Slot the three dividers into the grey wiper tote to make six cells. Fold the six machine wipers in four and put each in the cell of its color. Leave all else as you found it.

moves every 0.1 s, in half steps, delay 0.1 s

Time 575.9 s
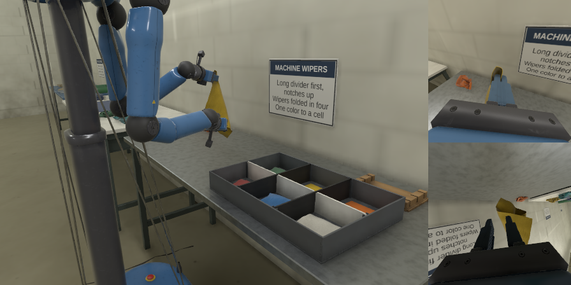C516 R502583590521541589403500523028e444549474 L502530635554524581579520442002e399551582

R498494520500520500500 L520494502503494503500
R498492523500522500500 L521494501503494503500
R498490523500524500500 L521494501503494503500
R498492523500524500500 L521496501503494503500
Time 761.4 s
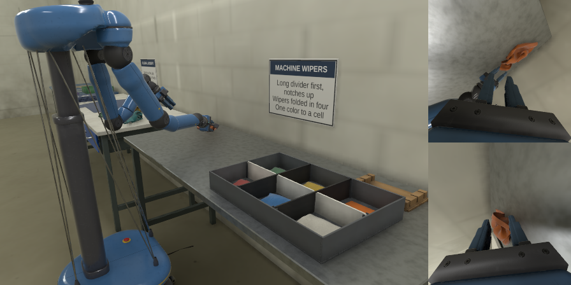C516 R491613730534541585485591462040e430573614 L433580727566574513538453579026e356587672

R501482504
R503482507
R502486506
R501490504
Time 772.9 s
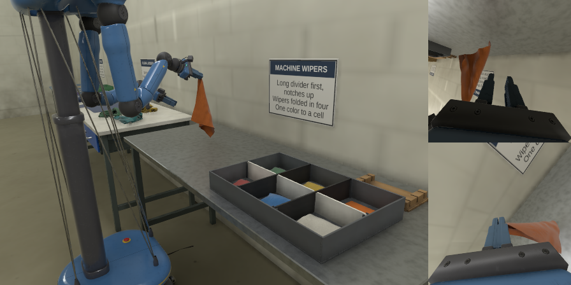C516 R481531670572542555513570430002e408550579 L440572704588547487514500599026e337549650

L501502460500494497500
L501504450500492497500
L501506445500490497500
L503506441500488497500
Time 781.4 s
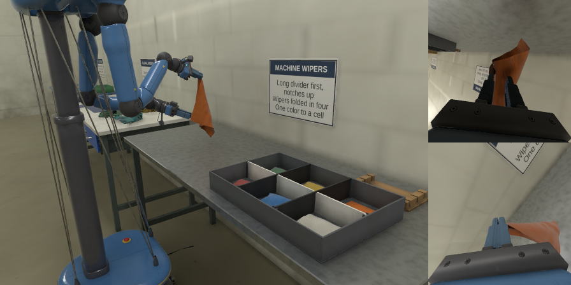C516 R481531670572542555513570430002e408550579 L463583670593534488513500599026e332549660

L496498483489498496500
L498500478489498496500
L500498477488498494500
L499498483489498496500
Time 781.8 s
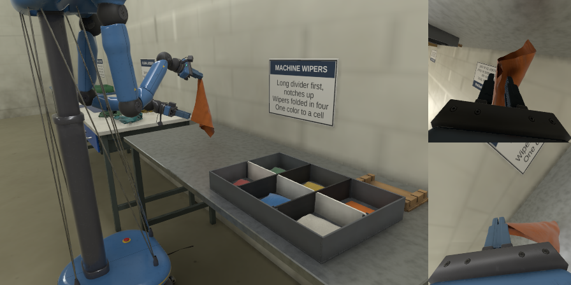C516 R481531670572542555513570430002e408550579 L462583666594530487512508599026e330549660

L499500486490500498500
L498500488493500498500
L498500491496498498500
hold
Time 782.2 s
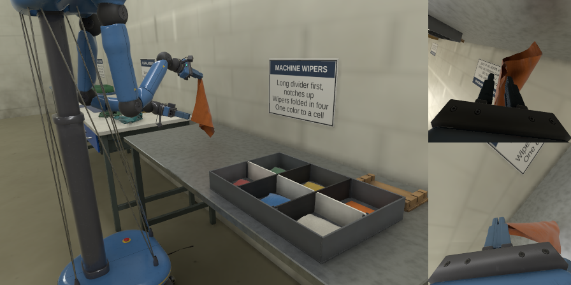C516 R481531670572542555513570430002e408550579 L462583663595527486511514598026e329549661

hold
hold
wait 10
L504500499
L506500498
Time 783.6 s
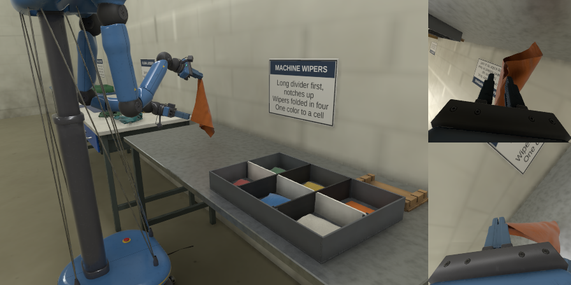C516 R481531670572542555513570430002e408550579 L462583662595527486510515598026e329549661

L509500498
L513502497
L513502494
L511502494
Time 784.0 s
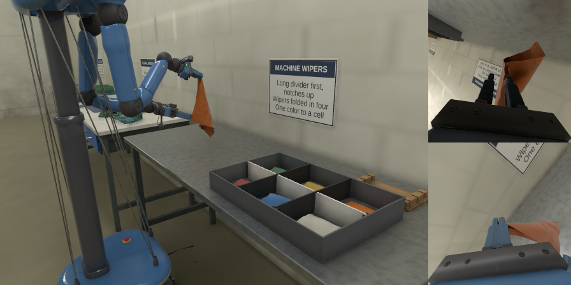C516 R481531670572542555513570430002e408550579 L465583662595527486510515598026e331549662

L509502492
L509502492
L509500492
L509500492
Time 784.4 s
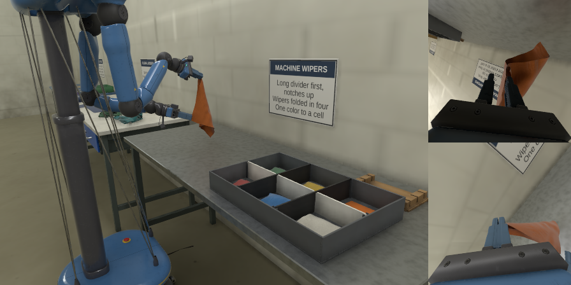C516 R481531670572542555513570430002e408550579 L467583660595527486510515598026e333549662

L508502494
L506502495
hold
hold
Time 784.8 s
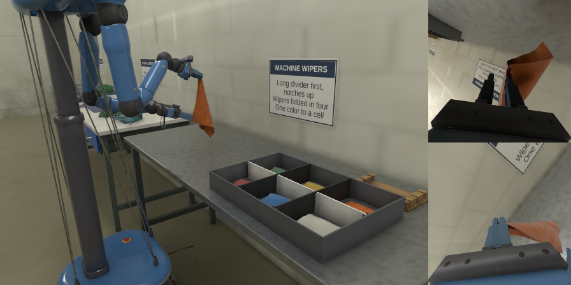C516 R481531670572542555513570430002e408550579 L468584659595527486510515598026e335550663

hold
L503500497
L506502495
L508502494
L508500494
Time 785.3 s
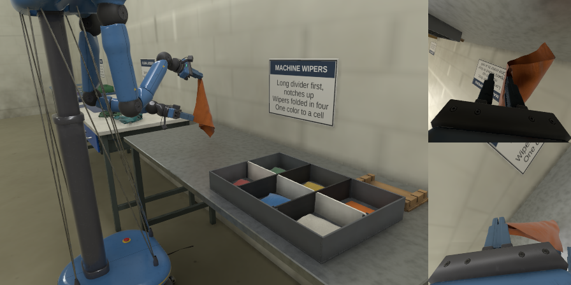C516 R481531670572542555513570430002e408550579 L469584658595527486510515598026e335550663

hold
L500500497
hold
hold
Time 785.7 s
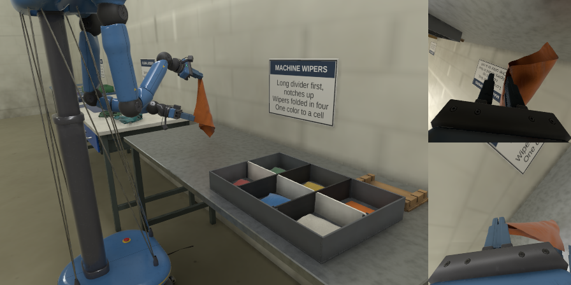C516 R481531670572542555513570430002e408550579 L470584657595527486510515598026e336550663

hold
hold
L500500500500500500474
hold
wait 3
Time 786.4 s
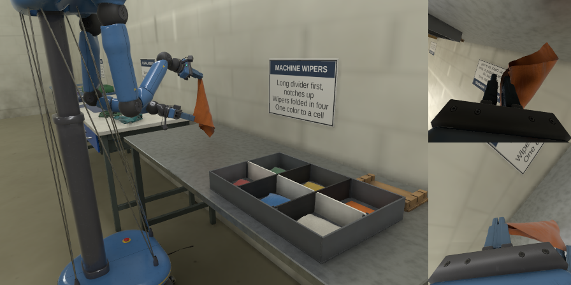C516 R481531670572542555513570430002e408550579 L470584657595527486510515598002e336550663

hold
hold
hold
hold
